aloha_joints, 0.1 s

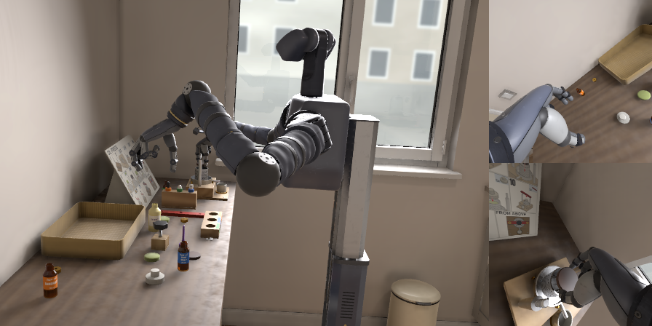R joints 14 64 4 64 40 -63 32, 473 -744 156, 0 0 -100, 60 -80 0, 32, tips 15 16 125, 15 80 125, 6 45 64, -10 42 58, -22 41 52. L joints 67 68 -41 127 70 -94 49, 469 291 375, 0 0 -100, -100 0 0, 73, tips 15 -3 125, 24 -91 126, 7 -91 125, -10 -40 66, -22 -39 60. Torso joints 828. Base. Camera 197 1540 682, 3 -97 -22, -100 -4 6
[1.167, 1.195, -0.723, 2.213, 1.215, -1.635, 0.856, 0.76, 0.015, -0.003, 0.125, 0.024, -0.091, 0.126, 0.007, -0.091, 0.125, -0.010, -0.040, 0.066, -0.022, -0.039, 0.060, 0.251, 1.111, 0.076, 1.116, 0.692, -1.099, 0.553, 0.33, 0.015, 0.016, 0.125, 0.015, 0.080, 0.125, 0.006, 0.045, 0.064, -0.010, 0.042, 0.058, -0.022, 0.041, 0.052, 0.828, 0.000, 0.000, 0.000]

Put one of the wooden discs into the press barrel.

[1.167, 1.195, -0.723, 2.213, 1.215, -1.635, 0.856, 0.77, 0.015, -0.002, 0.125, 0.024, -0.091, 0.126, 0.007, -0.091, 0.125, -0.010, -0.040, 0.066, -0.021, -0.039, 0.059, 0.249, 1.100, 0.071, 1.115, 0.681, -1.089, 0.562, 0.17, 0.015, 0.023, 0.124, 0.016, 0.074, 0.125, 0.006, 0.045, 0.064, -0.010, 0.041, 0.058, -0.021, 0.041, 0.053, 0.828, 0.000, 0.000, 0.000]
